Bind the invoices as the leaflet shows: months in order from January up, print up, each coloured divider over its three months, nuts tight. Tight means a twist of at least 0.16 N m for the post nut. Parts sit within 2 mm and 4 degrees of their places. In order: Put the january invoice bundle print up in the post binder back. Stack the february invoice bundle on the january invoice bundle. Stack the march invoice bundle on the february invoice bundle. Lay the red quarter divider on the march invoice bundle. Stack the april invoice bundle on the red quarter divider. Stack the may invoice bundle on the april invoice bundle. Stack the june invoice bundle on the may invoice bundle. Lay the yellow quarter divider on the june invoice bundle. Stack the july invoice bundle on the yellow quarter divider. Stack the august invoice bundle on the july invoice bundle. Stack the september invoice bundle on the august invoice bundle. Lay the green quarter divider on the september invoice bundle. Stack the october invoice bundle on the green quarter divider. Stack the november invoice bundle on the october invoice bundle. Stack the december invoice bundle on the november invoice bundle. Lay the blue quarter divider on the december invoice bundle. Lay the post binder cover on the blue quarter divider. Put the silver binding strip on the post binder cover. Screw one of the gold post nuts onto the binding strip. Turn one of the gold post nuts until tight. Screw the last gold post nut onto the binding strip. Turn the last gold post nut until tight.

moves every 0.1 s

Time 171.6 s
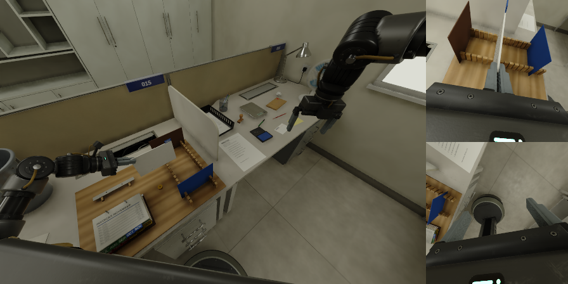C547 R588590348500600500599500487110e613507293 L406637349567553551560500420004e361609253

L458491468e479473465
L458495468501500500500e482474465
L465497469504500503500
L477499472510500507500
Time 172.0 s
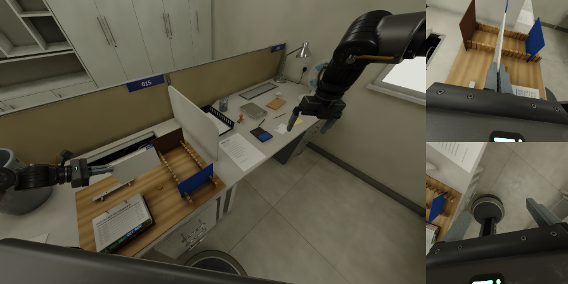C547 R588590348500600500599500487110e614507293 L390634337567553552560502420004e354600238

L486500473514500510500
L491500471515500511500
L493500469516500512500
L495502468516500512500
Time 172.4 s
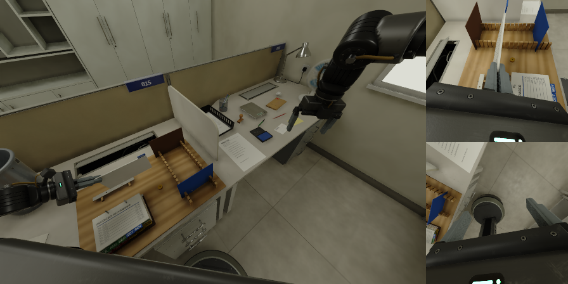C547 R588590348500600500599500487110e613507293 L384634323558551564557530424004e360604219

L497504467515500511500
L498506467515500511500e534518458
L500509467516500511500
L502512467516500511500
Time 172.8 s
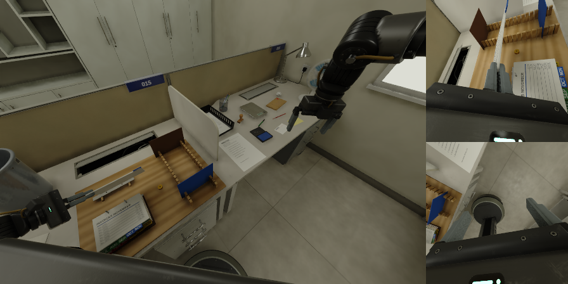C547 R588590348500600500599500487110e614507293 L382636310550546573551553432004e374611200

L502513466515500511500
L503514467515500511500
L504516467515500511500
L504517469515500511500
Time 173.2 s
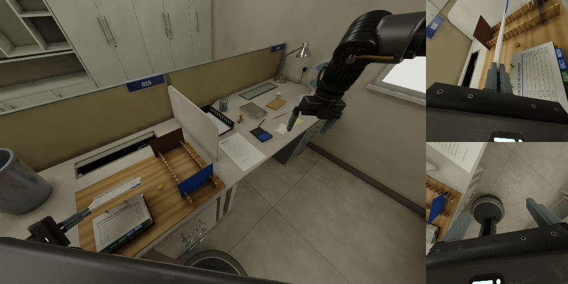C547 R588590348500600500599500487110e613507293 L383642296543535583540575447004e390613185

L504518470515500511500
L504520471516500511500
L504521474515500512500
L505523476515500512500
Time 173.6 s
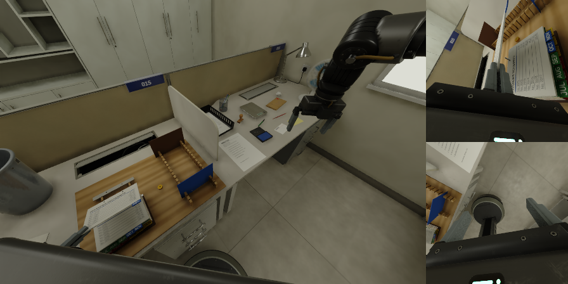C547 R588590348500600500599500487110e613507293 L385652281538521590524592469004e402614177

L505524479515500512500
L504524482515500511500
L503519488511500509500
L502514495506501505500
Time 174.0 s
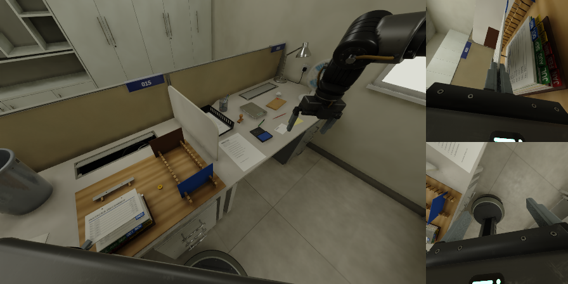C547 R588590348500600500599500487110e613507293 L387661273535507593508599489004e404614177

L501507500
L500502501
hold
hold
hold
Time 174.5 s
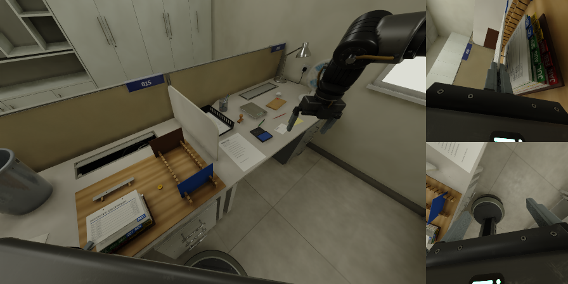C547 R588590348500600500599500487110e613507293 L387663273536507593507599490004e402615178

hold
hold
L501499500
hold
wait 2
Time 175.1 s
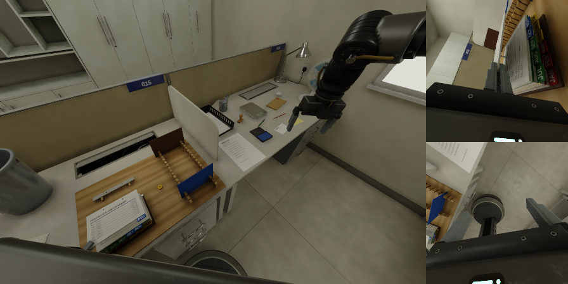C547 R588590348500600500599500487110e613507293 L387663273536507593507599490004e402615178

L500504500501500500500
L500507500502499500500
L500508500
L501509500
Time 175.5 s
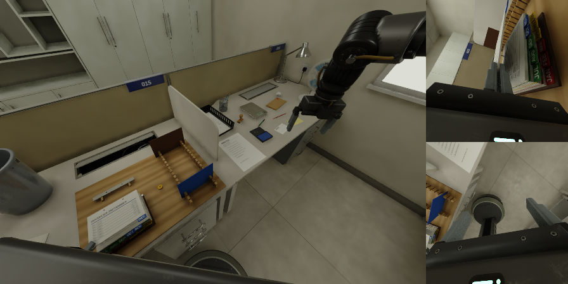C547 R588590348500600500599500487110e613507293 L387666273535505593507599492004e402616179

L501509500
L500508500
L500505500
hold
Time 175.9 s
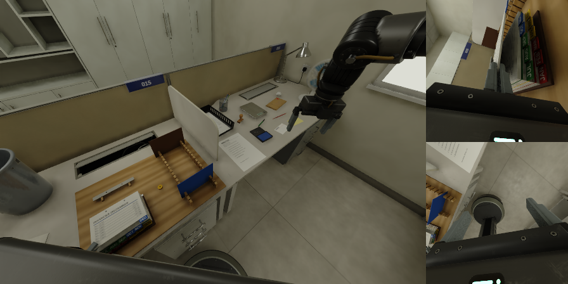C547 R588590348500600500599500487110e613507293 L387669273535506593507599491004e401617181

hold
hold
L500504500500500499500
L500509500499500498500
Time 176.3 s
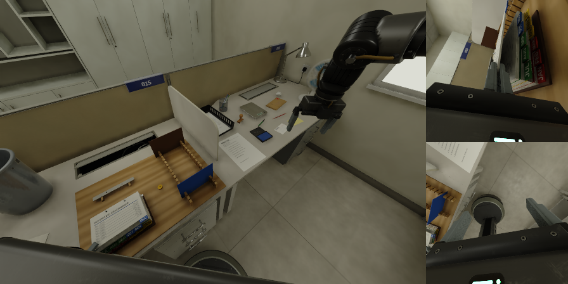C547 R588590348500600500599500487110e613507293 L387670273535505593508599491004e400617181

L500507500
hold
hold
hold
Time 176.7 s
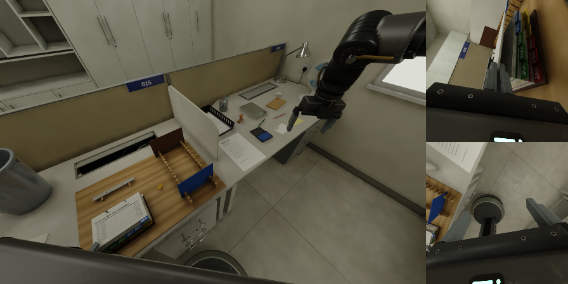C547 R588590348500600500599500487110e613507293 L387672273536506593508599490004e400617182

L500499500500500500512
hold
hold
hold
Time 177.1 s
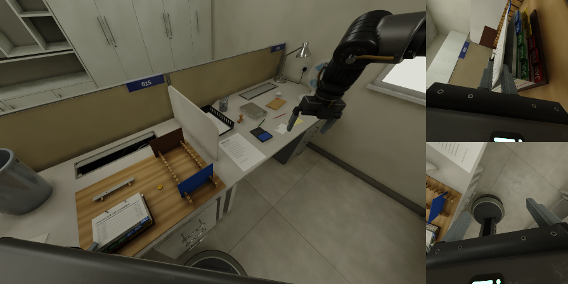C547 R588590348500600500599500487110e613507293 L387672273536506593508599490016e400617182

hold
hold
L498500494
L494500483
L492497477498500499500e496490492
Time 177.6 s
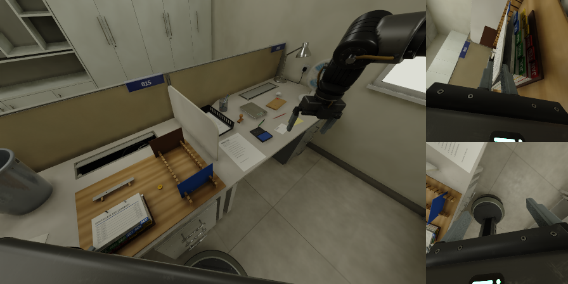C547 R588590348500600500599500487110e613507293 L386672269536507593509599490016e399616181

L492490478495500496500
L498483486491501493500
L506478497487501490500
L514476508485500489500
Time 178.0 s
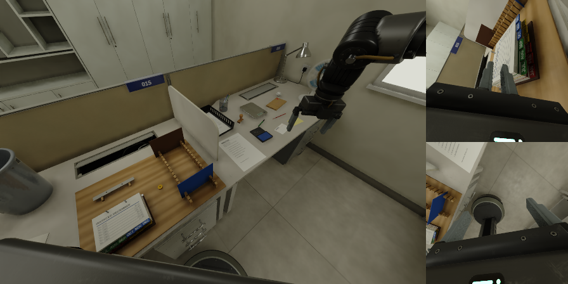C547 R588590348500600500599500487110e614507293 L386664265538517591520595474016e402611175

L519476515484500488500
L524478520485500488500
L528480524485500488500
L532483528485500488500
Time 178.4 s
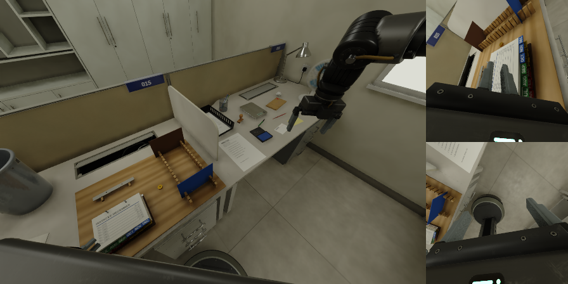C547 R588590348500600500599500487110e613507293 L397655274542531585535581453016e409611172

L535484531485500488500
L538486534485500488500e497517517
L540488536485500489500
L541490537485500489500
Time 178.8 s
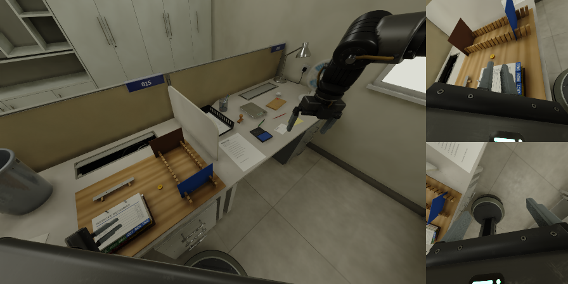C547 R588590348500600500599500487110e613507293 L412650287547541578546564439016e407618178

L541492536485500488500
L540494535485500488500
L541496537485501488500
L540499536485501488500
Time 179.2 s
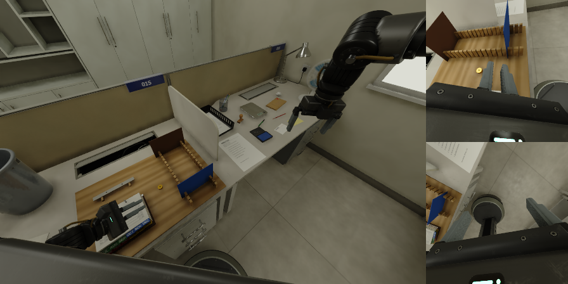C547 R588590348500600500599500487110e613507293 L432647305556549567556536426016e398627197

L539501534485500489500
L538503531485500489500e480512559
L536506528484500488500e484508556
L532510525486500489500
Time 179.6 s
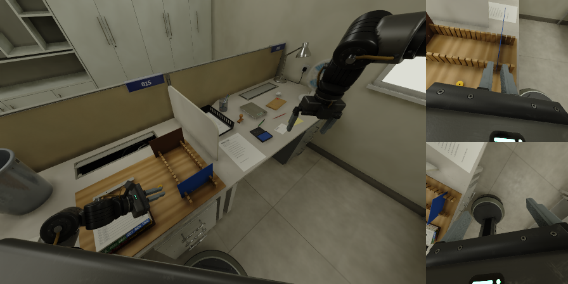C547 R588590348500600500599500487110e613507293 L448649318565553555560509421016e391634222

L529513522491501493500
L526515519495501496500
L524515517
L519514514
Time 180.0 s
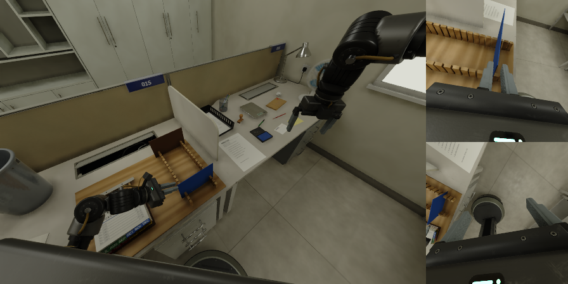C547 R588590348500600500599500487110e613507293 L459656326568553551560500420016e397639235

L515512511
L510508507
hold
hold
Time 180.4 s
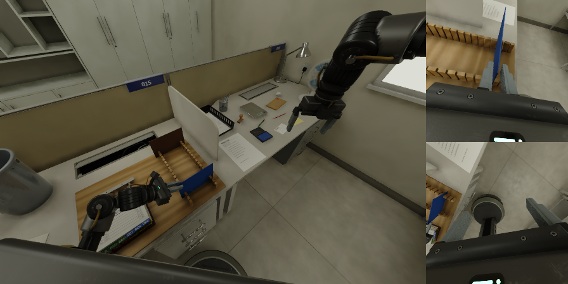C547 R588590348500600500599500487110e613507293 L463658329568553551560500420016e402642238

hold
L500500500
L500500500500500500484
hold
hold
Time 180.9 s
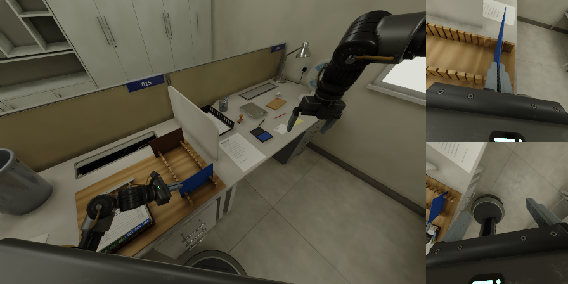C547 R588590348500600500599500487110e613507293 L463658329568553551560500420002e402642238

hold
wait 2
L499499499
L494492495
L486483490
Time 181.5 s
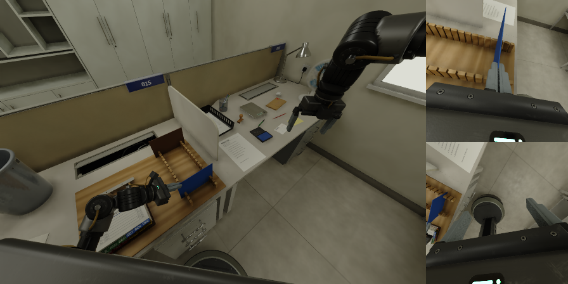C547 R588590348500600500599500487110e613507293 L462657328568553551560500420001e401641237

L478477484
L473473480e457477487
L468472476e452470479
L464474473
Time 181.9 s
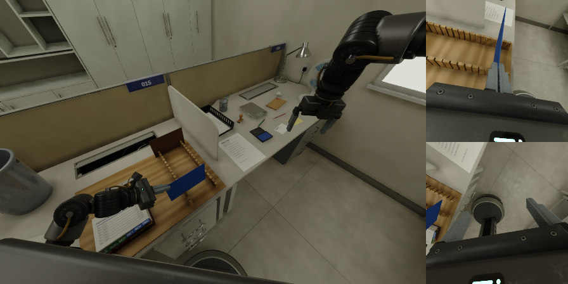C547 R588590348500600500599500487110e613507293 L450646320568553551560500420001e384632232

L461480470
L459486468
L457491467
L457494467
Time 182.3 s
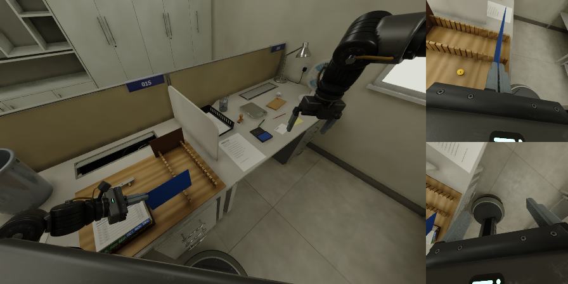C547 R588590348500600500599500487110e613507293 L433639306568553551560500420001e372617214

L459497469501499500500
L462498472503499502500e508484461
L470497479508500506500e516494467
L481496487513500510500
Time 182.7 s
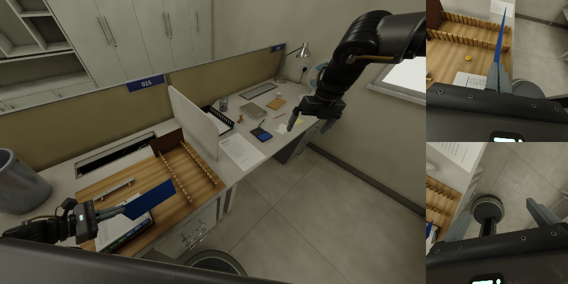C547 R588590348500600500599500487110e614507293 L417638295566553554560507420001e374609197

L485494490515500511500
L486493490515500511500
L486494490515500511500
L485496490515499512500
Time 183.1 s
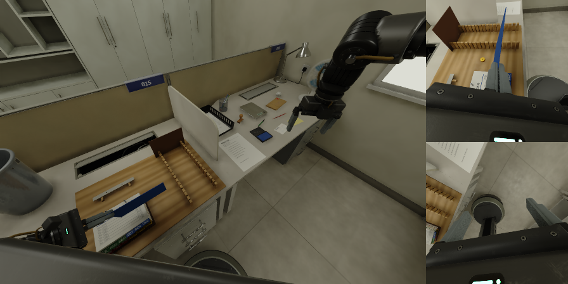C547 R588590348500600500599500487110e613507293 L411635290557550565556535425001e383608185

L485500490515499511500
L486505490515500511500
L486509490516500511500
L487512490515500511500
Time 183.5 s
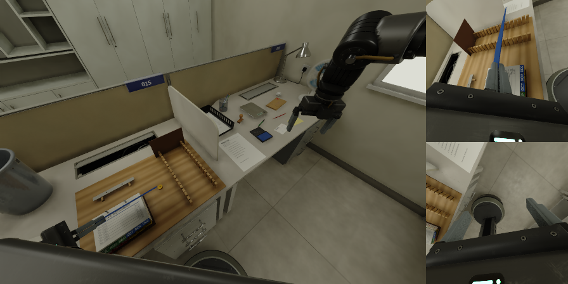C547 R588590348500600500599500487110e613507293 L404637286549542576548560436001e396609177

L486515489515500512500
L486516489515500512500
L486517489515500511500
L486518490515500511500
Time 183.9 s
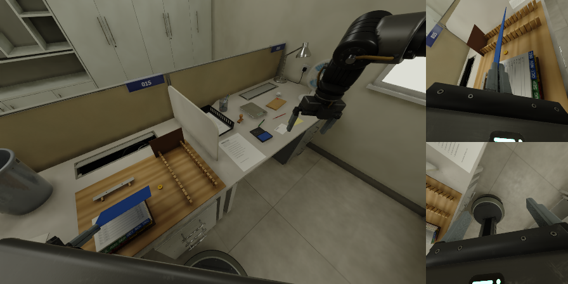C547 R588590348500600500599500487110e613507293 L398643281542532585536580452001e406612173

L487519490515500512500
L487521489515500512500
L487523489515500512500
L486524489515500511500
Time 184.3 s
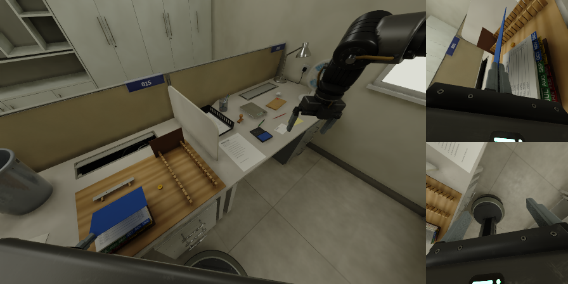C547 R588590348500600500599500487110e613507293 L393651277539520590523592469001e409614174

L487523489515500511500
L488522489514500511500
L493517494508499507500
L497511498
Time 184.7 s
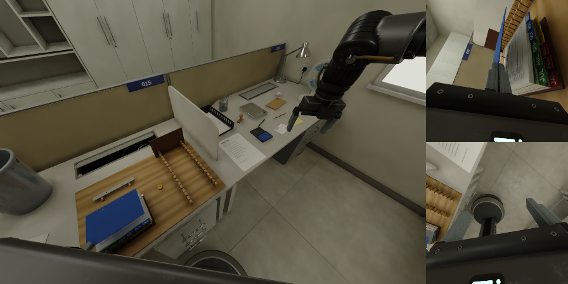C547 R588590348500600500599500487110e614507293 L388662273536507593507599490001e405615177

L501504500
L501501500
hold
hold
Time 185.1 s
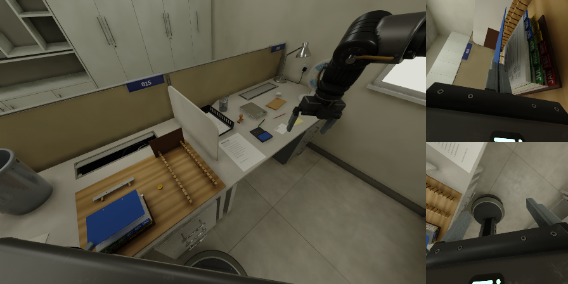C547 R588590348500600500599500487110e613507293 L388663273536507593507599490001e404615178

hold
hold
L500503500501501500500
L501507500
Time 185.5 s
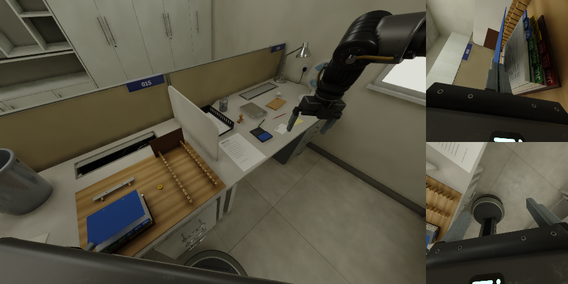C547 R588590348500600500599500487110e613507293 L388664273536506593507599491001e403616178

L501509500
L500509500
L500508500
L500508500
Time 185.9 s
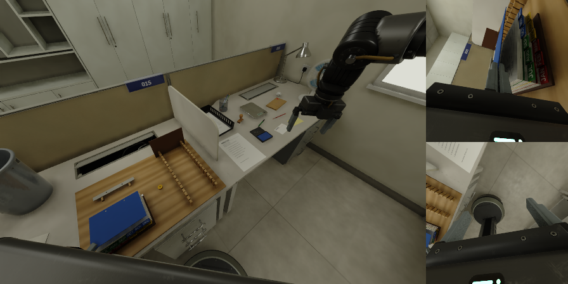C547 R588590348500600500599500487110e613507293 L388668273536506593507599491001e402616180

L500505500
L500502500
hold
hold
L500503500499500499500
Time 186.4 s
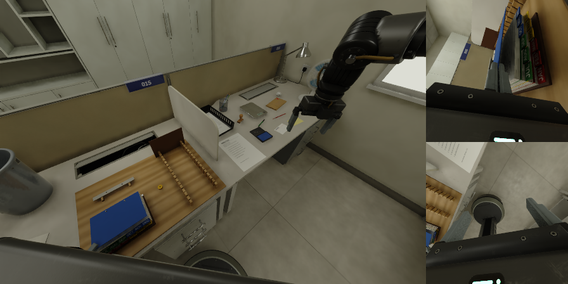C547 R588590348500600500599500487110e613507293 L388669273536506593507599491001e401617181

L500506500
L500505500499500499500
hold
hold
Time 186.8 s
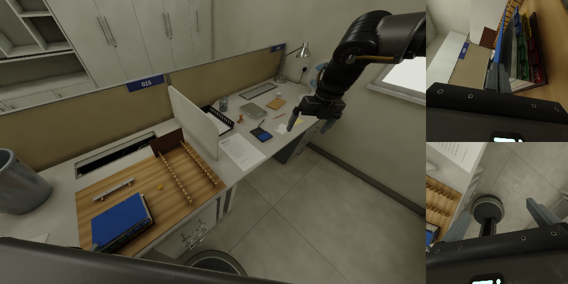C547 R588590348500600500599500487110e613507293 L388671273536507593508599489001e401617182

hold
L500500500500500500515
hold
hold
hold
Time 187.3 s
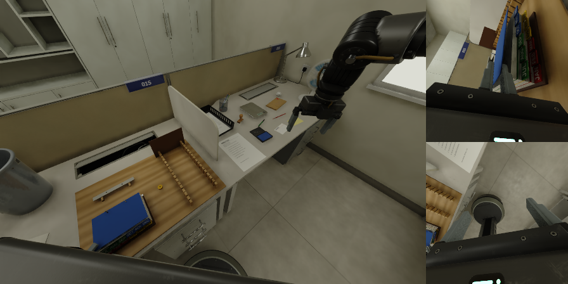C547 R588590348500600500599500487110e613507293 L388671273536507593508599489016e401617182

hold
hold
L498500494
L494500484
L492497478499500499500e495491493
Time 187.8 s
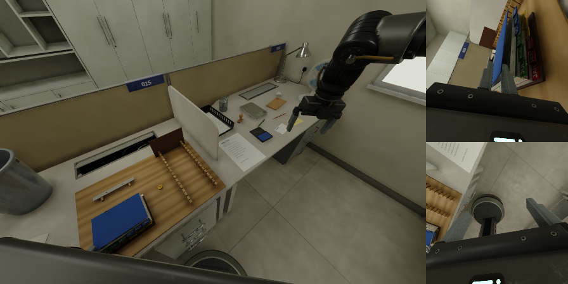C547 R588590348500600500599500487110e613507293 L386671270536507593508599489016e399616181

L491491479496500496500
L493485490491500493500
L496480507488500491500
L499477523486500489497
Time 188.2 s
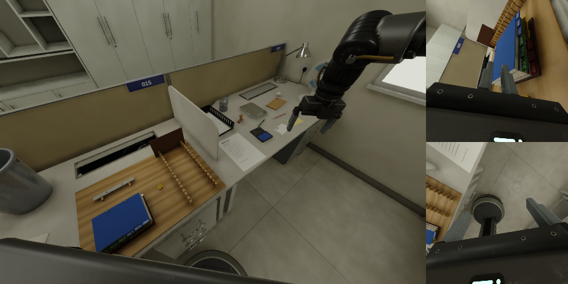C547 R588590348500600500599500487110e613507293 L384665266537515592517596477016e401612177

L499477536485500489500
L499480544486500490500
L500482548487500490500
L501485550488500490500e481515529
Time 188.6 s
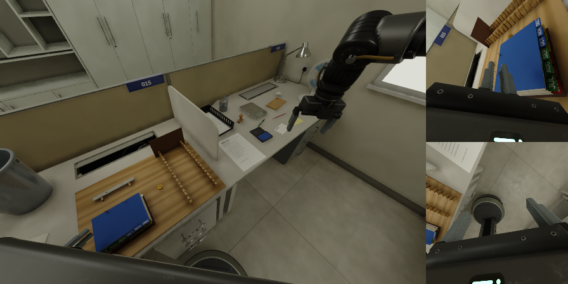C547 R588590348500600500599500487110e613507293 L384656284541528587532585458013e398616182

L501486551489500491500e478515534
L501488551489500492500e475513537
L502490551490500492500
L503491551490500493500
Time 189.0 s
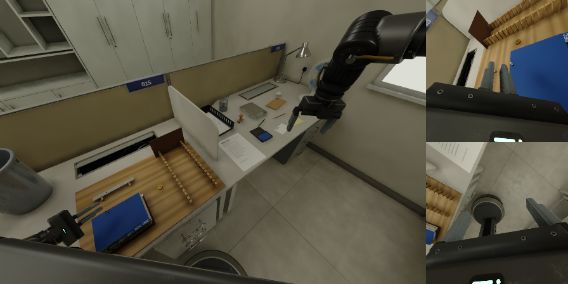C547 R588590348500600500599500487110e613507293 L384651306545536582542572445013e387621198

L503492552490500493500
L503492552490500493500
L503493551490500493500
L504494552490500493500
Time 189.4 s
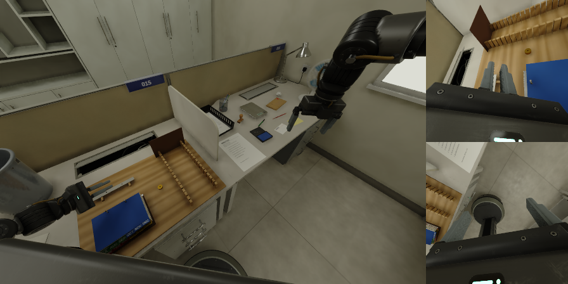C547 R588590348500600500599500487110e613507293 L386648329550543576549558435013e375622220

L505495552491500493500e484497558
L506496552491499493500e488495560
L506497551490499493500e489491560
L507498550489500493500e491487561
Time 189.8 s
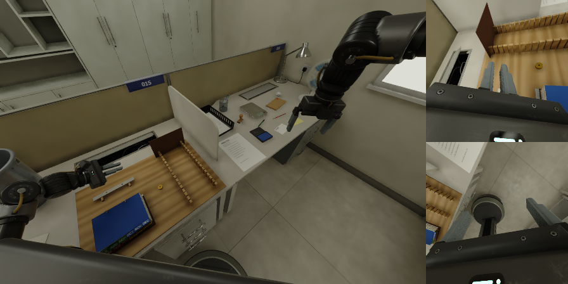C547 R588590348500600500599500487110e613507293 L388647348554547570554545429013e369620245

L508498552489500492500e491480562
L509500552489500492500e494475562
L510502551488500492500e502474566
L513503547487500491500e508471565
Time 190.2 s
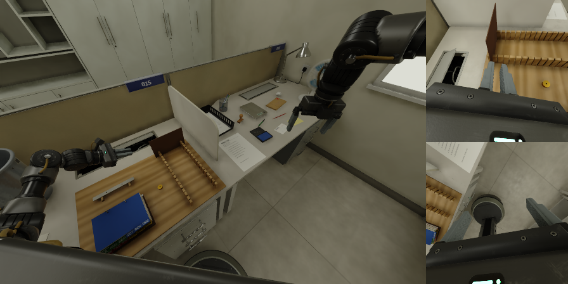C547 R588590348500600500599500487110e614507293 L392647374561551561558523422013e368610273

L515505542487500490500e512468564
L515507537489500492500e518467561
L518510532492499495500
L520513526495499497500
